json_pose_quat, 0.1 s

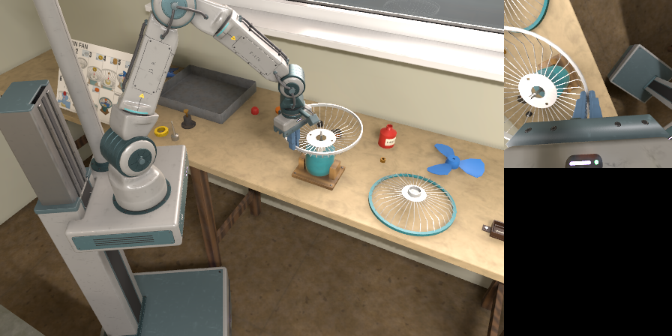R 510 120 970, 6 5 -100, -80 -60 -8, 4. Base. Camera 369 -856 1753, 1 75 -66, 100 -5 -5
{"arm": {"position": [0.510, 0.120, 0.970], "rotation": [0.036, -0.895, 0.445, -0.013], "gripper": 0.004}, "base": [0.000, 0.000, 0.000]}

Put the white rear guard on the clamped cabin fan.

{"arm": {"position": [0.508, 0.118, 0.947], "rotation": [0.049, -0.894, 0.445, -0.021], "gripper": 0.000}}
